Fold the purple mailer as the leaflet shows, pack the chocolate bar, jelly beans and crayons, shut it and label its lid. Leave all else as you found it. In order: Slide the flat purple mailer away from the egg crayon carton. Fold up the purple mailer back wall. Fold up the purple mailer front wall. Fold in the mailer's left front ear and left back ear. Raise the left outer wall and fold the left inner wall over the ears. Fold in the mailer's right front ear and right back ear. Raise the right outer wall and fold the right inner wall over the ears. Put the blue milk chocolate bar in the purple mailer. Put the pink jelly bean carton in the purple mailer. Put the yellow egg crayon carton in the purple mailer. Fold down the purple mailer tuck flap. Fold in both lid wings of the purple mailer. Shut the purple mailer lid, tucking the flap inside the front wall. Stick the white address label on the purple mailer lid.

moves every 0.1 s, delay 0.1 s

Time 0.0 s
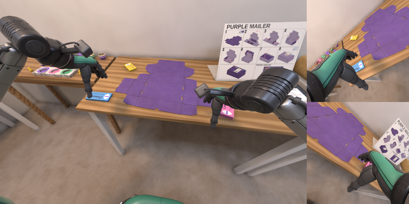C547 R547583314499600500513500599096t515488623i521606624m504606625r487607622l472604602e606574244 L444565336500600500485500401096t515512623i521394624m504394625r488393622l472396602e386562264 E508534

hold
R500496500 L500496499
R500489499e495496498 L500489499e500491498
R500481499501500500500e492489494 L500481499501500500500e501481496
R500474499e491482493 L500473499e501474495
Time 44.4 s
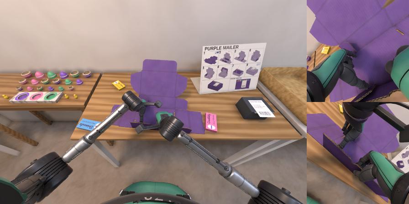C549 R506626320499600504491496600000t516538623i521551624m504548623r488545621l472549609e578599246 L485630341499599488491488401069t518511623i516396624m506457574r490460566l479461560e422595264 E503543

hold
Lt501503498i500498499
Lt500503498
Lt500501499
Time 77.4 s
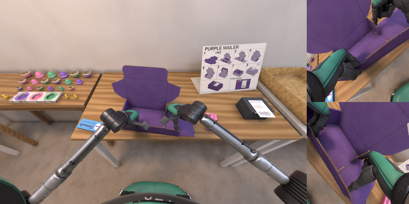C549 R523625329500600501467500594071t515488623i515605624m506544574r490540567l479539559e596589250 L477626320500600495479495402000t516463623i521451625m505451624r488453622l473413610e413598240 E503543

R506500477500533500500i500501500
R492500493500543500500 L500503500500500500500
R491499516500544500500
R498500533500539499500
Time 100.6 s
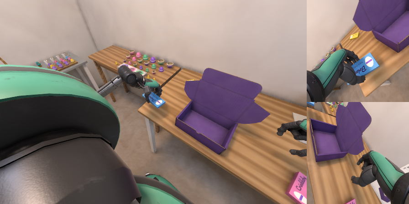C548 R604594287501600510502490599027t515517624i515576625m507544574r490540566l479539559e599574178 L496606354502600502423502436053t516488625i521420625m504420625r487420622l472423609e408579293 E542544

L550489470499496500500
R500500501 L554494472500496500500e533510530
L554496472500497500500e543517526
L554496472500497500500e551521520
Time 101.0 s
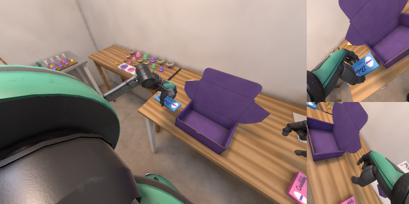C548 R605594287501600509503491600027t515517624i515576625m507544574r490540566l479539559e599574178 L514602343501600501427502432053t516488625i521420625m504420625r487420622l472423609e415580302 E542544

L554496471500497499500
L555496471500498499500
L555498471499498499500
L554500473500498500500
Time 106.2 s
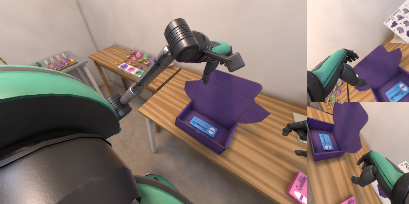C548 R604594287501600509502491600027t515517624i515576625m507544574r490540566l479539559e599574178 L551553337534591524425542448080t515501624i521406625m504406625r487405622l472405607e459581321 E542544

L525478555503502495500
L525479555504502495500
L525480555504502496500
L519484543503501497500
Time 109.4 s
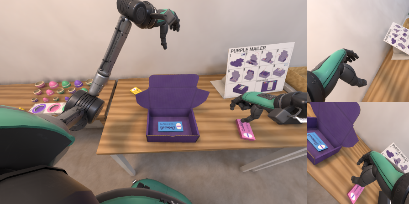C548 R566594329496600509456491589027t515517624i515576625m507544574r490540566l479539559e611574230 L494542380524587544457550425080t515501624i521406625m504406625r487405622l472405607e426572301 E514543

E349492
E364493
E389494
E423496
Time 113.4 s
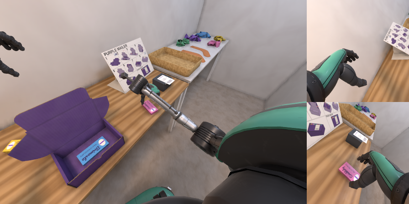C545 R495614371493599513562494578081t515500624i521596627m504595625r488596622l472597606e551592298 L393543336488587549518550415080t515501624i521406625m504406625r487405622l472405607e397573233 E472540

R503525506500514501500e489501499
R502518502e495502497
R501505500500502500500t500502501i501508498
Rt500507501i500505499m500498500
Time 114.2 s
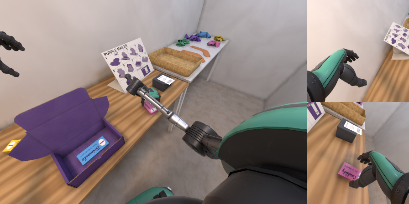C545 R496622374494599514579496562081t515500625i521598626m504594625r488596622l473593608e545592298 L393543336488587549518550415080t515501624i521406625m504406625r487405622l472405607e397573233 E472540

Ri500497500
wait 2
Rt500499500
hold
R501505499
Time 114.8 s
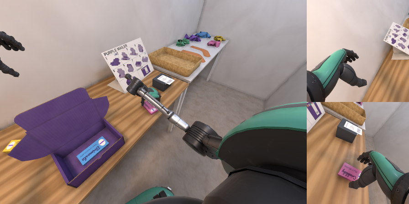C545 R496622374494599514578496562082t515498625i521595625m504595625r488596622l473593608e545592299 L393543336488587549518550415080t515501624i521406625m504406625r487405622l472405607e397573233 E472540

R501514498500499500500
R501521498
R500522499
R500522499
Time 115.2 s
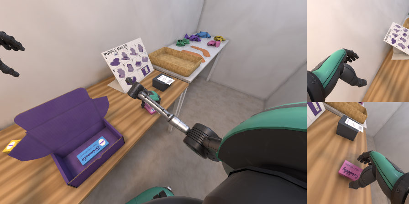C545 R497628374494599514578496563082t515498625i521595625m504595625r488596622l473593608e546593297 L393543336488587549518550415080t515501624i521406625m504406625r487405622l472405607e397573233 E472540

R500522499
R500516500
R500507500
Rt501501500
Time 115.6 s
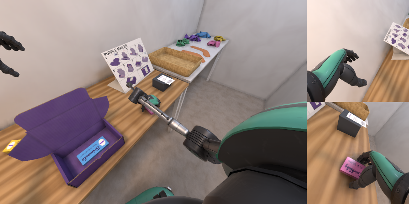C545 R497635374493599514578496563083t514497624i521595625m504595625r488596622l473593608e545595295 L393543336488587549518550415080t515501624i521406625m504406625r487405622l472405607e397573233 E472540

hold
Ri500499500m500499500l499501500
R500501500t501506500i500495500m500495500r500495500l500494501
R500497500
R500496500i500495500m500495500r500495500l500496501
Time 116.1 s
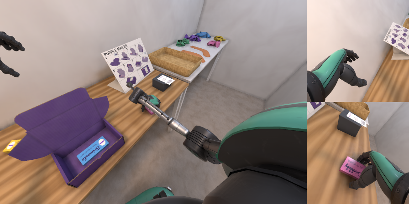C545 R497635374493599513578497563075t515501624i521591625m504591625r488592622l473588609e545595295 L393543336488587549518550415080t515501624i521406625m504406625r487405622l472405607e397573233 E472540

R500496500t500506500i500495500m500495500r500495500l500494500
Rt500506500i500495500m500495500r500495500
Ri500495500m500495500r500495500
Rt500505500i500495500m500495500r500495500l500495500
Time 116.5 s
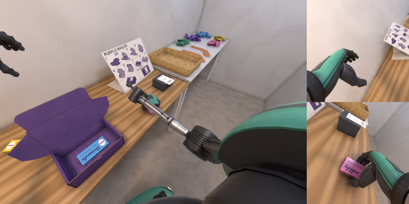C545 R497634374494599514578496563063t515508624i521585625m504586625r488586622l473582609e545595295 L393543336488587549518550415080t515501624i521406625m504406625r487405622l472405607e397573233 E472540

Rt500505500i500495500m500495500r500495500l500495500
Rt500505500i500495500m500495500r500495500l500495500
Rt500505500i500495500m500495500r500495500l500495500
Rt499500500i500499500m500495500r500495500l500495500
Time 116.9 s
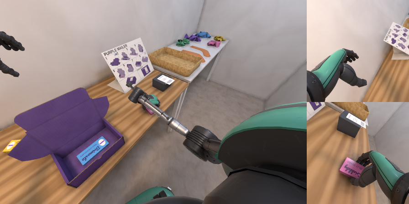C545 R497634373494599514578496563054t515512624i521580625m504580625r488580622l473576609e545595295 L393543336488587549518550415080t515501624i521406625m504406625r487405622l472405607e397573233 E472540

Rt500505500i500499500m501500500r500495500l500502500
Rt500511499i500496499m500500499r500497500
Rt501519498i500493499m500498499r500499500
Rt500517498i500493499r500498499
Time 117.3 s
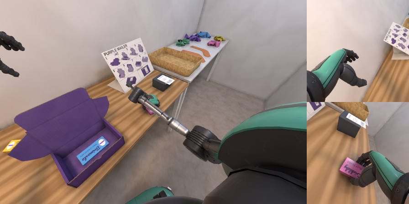C545 R497634373494599514578496563052t516513624i521580625m504580625r488579622l473577609e545595295 L393543336488587549518550415080t515501624i521406625m504406625r487405622l472405607e397573233 E472540

Rt500517498i500491500m500495500l500499500
hold
Ri500490499r500498500
Rm500495499
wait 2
E510503
E534510
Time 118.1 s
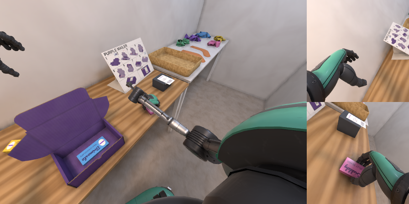C545 R497634373494599514578496563051t516514624i521579625m504579625r487579622l473576609e545595295 L393543337488587549518550415080t515501624i521406625m504406625r487405622l472405607e397573233 E472540

E568520
E600530
E619535
E620536
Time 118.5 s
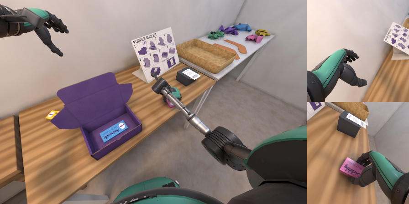C551 R546632367499599515594496533051t516514624i521579625m504579625r487579622l473576609e565592277 L436541367505587550489550414080t515501624i521406625m504406625r487405622l472405607e404571268 E492546

E602530
E568520
Rt499517498
hold
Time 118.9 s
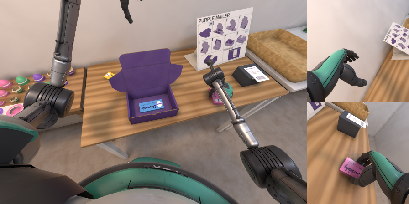C557 R590630344504599514600496498051t516514624i521579625m504579625r487579622l473576609e577590253 L487539382522587545460550423080t515501624i521406625m504406625r487405622l472405607e423569300 E512552

hold
hold
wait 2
R500493500 L483520503496501502500t500501500i500499500m500499500r500499500l500498499
R499484500 L466541507492502505500
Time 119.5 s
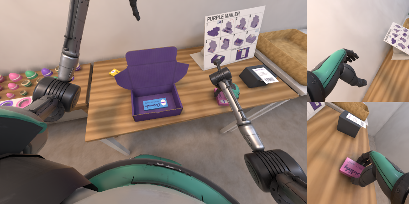C558 R592630343504599514600496497051t515514624i521579625m504579625r487579622l473576609e578590252 L489539382523587545459550424080t515501624i521406625m504406625r487405622l472405607e424569301 E513552

R494464498500498500500e508496502 L456552509490503506500
R486450495500494500500e510495501 L456550509490503506500
R470455487500486500500e508500492 L457550508490503506500
R454470479500478500500e505506483 L458550508490503506500
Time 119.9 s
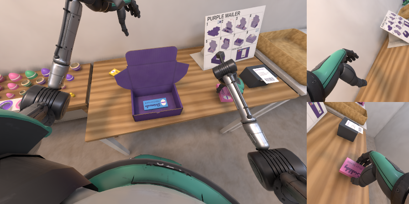C558 R588614341504599515600496502051t515514625i521579625m504579625r487579622l473576609e581589251 L472560386516594531452535420081t515502624i521405625m504405625r487404622l473405607e413572293 E513552

R444483474499473500500e504509478 L457551508490503506500
R441488473499472500500e503508479 L457551508490503506500
R440491474499472500500e501507482 L457551509490502506500
R440491474500472500500e500506486 L458551509490502506500
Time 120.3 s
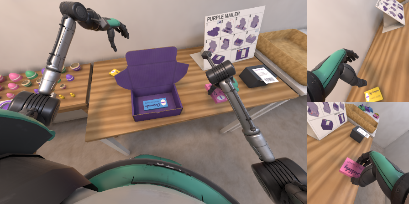C558 R566607331498599516592496538051t515513625i521579625m504579625r487579622l473576609e582592243 L454582389509598516446519418081t515502624i521405625m504405625r487404622l473405607e408572290 E513552

R439490476500470501500e499504492 L458550509490503507500
R439490480499469501500e497502497 L461546508491503506500
R440489487499468501500e494500505 L475530505494502504500
R441488495499467501500e492498512
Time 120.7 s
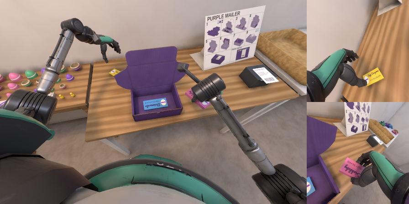C558 R541603322492599513569496573051t515513625i521579625m504579625r487579622l473576609e581593242 L437602392501600502442502419081t515502624i521405625m504405625r487404622l473405607e408570292 E513552

R443488502500467501500e491497518 L499501500
R445488508500466501500
R447489511500466501500
R448491512500467500500
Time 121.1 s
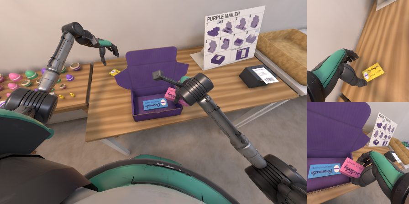C558 R517598323487599508528496596051t515513625i521579625m504579625r487579622l473576609e576592251 L436603392500600501441501419081t515502624i521405625m504405625r487404622l473405607e408570292 E513552

R450502513500469501500
R455514513500472501500
R471527511500482501500
R488532507
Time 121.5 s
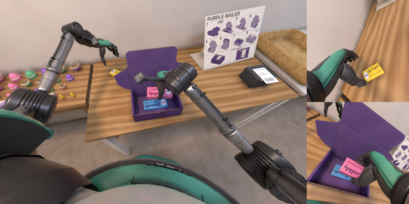C558 R500599328485599502491496599051t515513625i521579625m504579625r487579622l473576609e572590256 L436603392500600501441501419081t515502624i521405625m504405625r487404622l473405607e409570292 E513552

R498524503
hold
hold
hold
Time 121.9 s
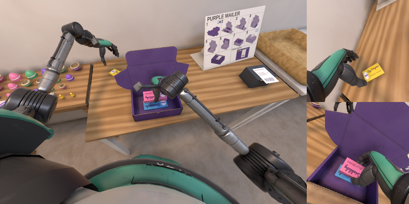C558 R497608330485599502484496599051t515513625i521579625m504579625r487579622l473576609e572591254 L436603392500600501441501419081t515502624i521405625m504405625r487404622l473405607e408570292 E513552

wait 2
L501499499
hold
Rt501517497r501497500 L501500500
hold
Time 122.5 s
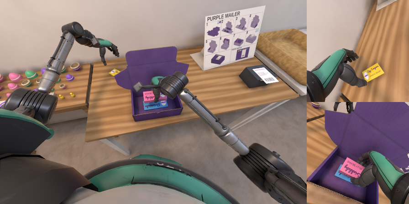C558 R497608330484599502485496599051t515513625i521579625m504579625r487579622l473576609e572591254 L436603392500600501441501419081t515502624i521405625m504405625r487404622l473405607e408570292 E513552

hold
hold
R500517500500499500500
R500534500e505504490
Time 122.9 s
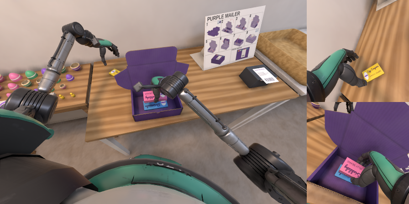C558 R497608330484599502485496599051t515514624i521579625m504579625r488579622l473576609e572591254 L436603392500600501441501419081t515502624i521405625m504405625r487404622l473405607e409570292 E513552

R500537499e505504489
R500528499
R500520500
R500516500
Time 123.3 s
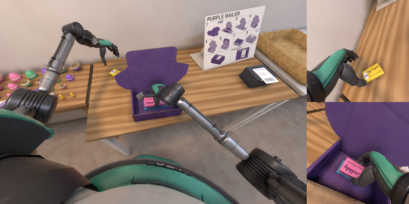C558 R497622330485599502484496599051t515514624i521579625m504579625r488579622l473576609e573593250 L436603392500600501441501419081t515502624i521405625m504405625r487404622l473405607e409570292 E513552

R500509500
hold
hold
Rt501513499i500494500m500497500r500498500 L500518498
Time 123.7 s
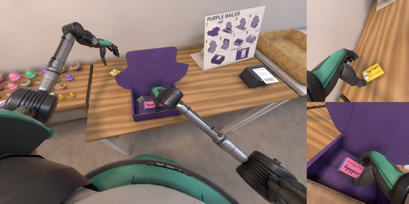C558 R497625330484599502484496599051t515513624i521579625m504579625r488579622l473576609e573593249 L436604392500600501441501419081t515502624i521405625m504405625r487404622l473405607e409570292 E513552

Rt500504500i500498500m500499500r500499500 L500536496
Rt500499500i500501500m500501500r500501500l500501500 L500540496
R500496500t500499500i500501500m500501500l500502500 L500530499
R500473500t500499500i500502500m500502500r500502500l500503500 L500516500
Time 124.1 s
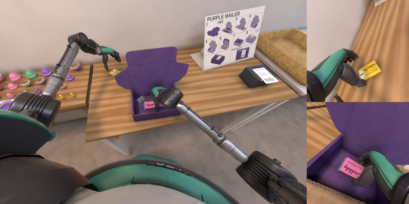C558 R497625330485599502484496599054t515512624i521580625m504580625r488580622l473577609e573593249 L436616391501600501441501419081t515502624i521405625m504405625r487404622l473405607e410574290 E513552

R500448500t500498500i500502500m500503500r500503500l500503500 L500506500
R499441499t500495500i500505500m500506500r500507500l500507500
R499452499t500490500i500510500m500510500r500511500l500514498
R500472500500499500500t500489500i500511500m500511500r500512500l500515498
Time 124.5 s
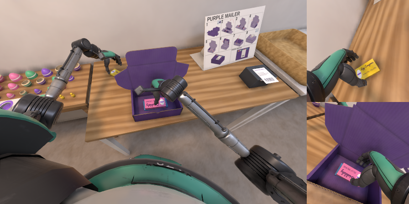C558 R497609330484599502484495599059t515510624i521583625m504583625r488583622l473581609e572591254 L436619391501600501441501419081t515502624i521405625m504405625r487404622l473405607e410575290 E513552

R500489500i500508500
Rt500497500
hold
R500500500 L500501499
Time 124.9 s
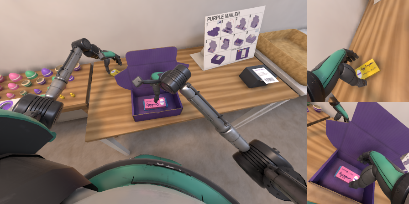C558 R497602330484599502483495598080t515499624i521594626m504594625r488595622l472596607e571590257 L436619391501600501441501419081t515502624i521405625m504405625r487404622l473405607e410575290 E513552

L500509499500499500500
L501517499
L501521499500499500500
L501521499
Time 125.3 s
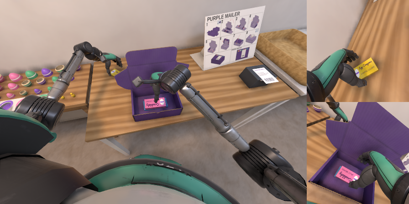C558 R497602330484599502483495598080t515499624i521594626m504594625r488595622l472596607e571590257 L437625391501600501442501418081t515502624i521405625m504405625r487404622l473405607e412576289 E513552

L500521499
L500520499
L500513500
hold
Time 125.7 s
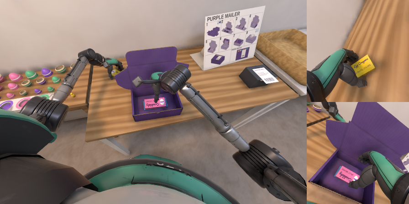C558 R497602330484599502483495598080t515499624i521594626m504594625r488595622l472596607e571590257 L437631391501600502442502418083t515503624i521405625m504405625r487404622l473405607e413577289 E513552

hold
hold
L499502499t501495501i500503500m501503501r500502500l500503501
L499497499t500493501i500505500m500506501r500504500l500505502
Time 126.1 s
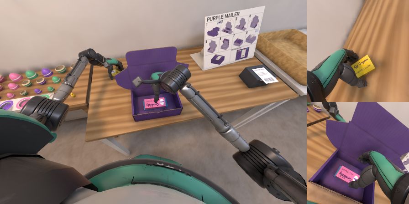C557 R497602330484599502483495598080t515499624i521594626m504594625r488595622l472596607e571590257 L437631391500600501442501418082t515503624i521405625m504405625r487405622l473406608e413577289 E513552

Lt500494500r500504500l500506502
Li500505500m500505500r500505500l499504500
L500498499t500497500i500505500m500505500r500505500l500503500
Lt500496500i500505500m500505500r500505500l500504500
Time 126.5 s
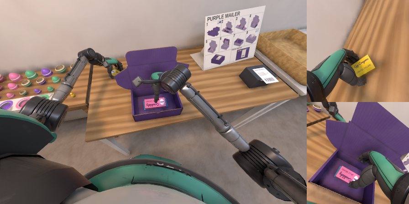C558 R497602330484599502483496598080t515499624i521594626m504594625r488595622l472596607e572590256 L436630391500600501442501418070t515497624i521411625m504411626r487410622l473414609e413577289 E513552

Lt500495500i500505500m500505500r500505500l500505500
Li500505500m500505500r500505500
Lt500496500i500505500m500505500r500505500l500504500
Lt500495500i500505500m500505500r500505500l500504500
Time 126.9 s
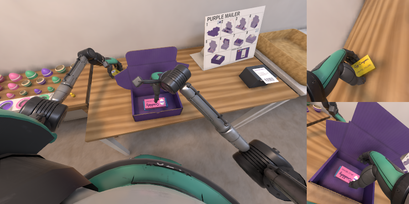C558 R497602330484599502483495598080t515499624i521594626m504594625r488595622l472596607e572590256 L436630391501600501442501418059t515492624i521417625m504418626r487416622l473419609e413577289 E513552

Lt500495500i500505500m500505500r500505500l500504500
Lt500495500i500505500m500506500r500505500l500504500
Lt500499500i500501500m500501500r500506500
Lt500493499i500502499m500501499r500505500
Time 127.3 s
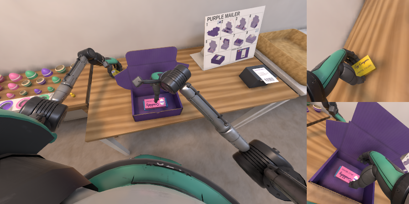C558 R497602330484599502483495598080t515499624i521594626m504594625r488595622l472596607e571590256 L436630391501600501442501418052t515489625i521422626m504423626r487423622l473424609e413577289 E513552

Lt501486499i500505499m500502499r500502500
Lt501482498i500507499m500504499r500502499
Lt500484498
Lt500483498i500510499m500506499l500502500
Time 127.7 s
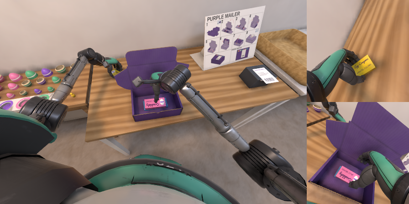C558 R497602330484599502483496598080t515499624i521594626m504594625r488595622l472596607e571590256 L436630391501600501442501418049t516486624i521422625m504422625r487423622l473424609e413577289 E513552

hold
Lt499484498
R504499499e506498501 L500499500
R523495494502498499500 L500493500
R545490488504495497500 L501483500
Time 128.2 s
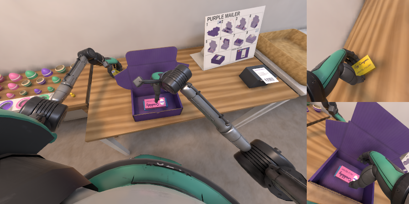C558 R498602329484599502483495598080t515499624i521594626m504594625r488595622l472596607e572590257 L437630391501600501442501418048t515486624i521423625m504423625r487423621l473426609e413577289 E513552

R557487484505493496500 L501462499
R558486483505492497500 L502443497501500499500
R557487484505492497500 L501433493503500498500
R557487484505493496500 L502433489505500496500
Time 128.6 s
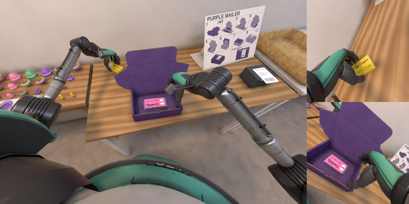C558 R524596323489599509472488595080t515499624i521594626m504594625r488595622l472596607e595585243 L437609390502600503443504418048t515487624i521423625m504423625r487423621l473426609e407574288 E513552

R556488485504493496500 L503435486506500495500
R553488485504493497500 L504435485507500495500
R550489486504494497500 L505435484507500495500
R545490487503495497500 L505435484507500495500
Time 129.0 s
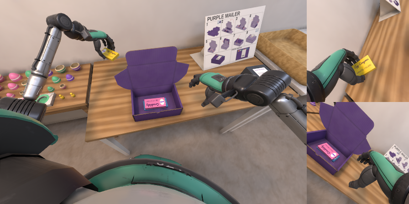C558 R544592318492599514463484592080t515499624i521594626m504594625r488595622l472596607e609575230 L438585385507599512443514419048t515487624i521423625m504423625r487423621l473426609e402572285 E513552

R528493493502497498500 L505435484507500494500
R510497498 L504435485507500494500
L504436485507500495500
L506436484506500495500
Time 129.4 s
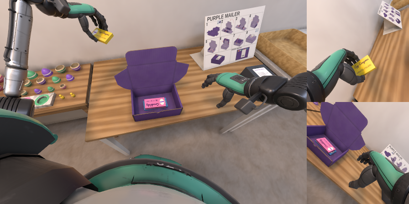C558 R554589315493598517460482590080t515499624i521594626m504594625r488595622l472596607e618564219 L441555378516596524445528421048t515487624i521423625m504423625r487423621l473426609e397566285 E513552

L512438482504497496500
L520442478501494498500
L533458472497489500500
L545474465493485501500
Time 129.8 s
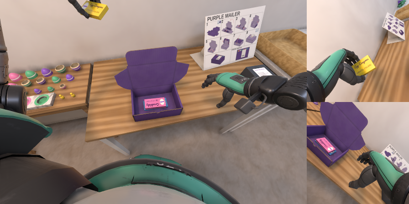C558 R554589316494598517460482590080t515499624i521594626m504594625r488595622l472596607e618564220 L449532369516595527453532417048t515487624i521423625m504423625r487423621l473426609e397557291 E513552

L552489462491482502500e520486525
L553495460491481502500e523481527
L554498460491481501500e520469526
L553499460491481501500e521458526
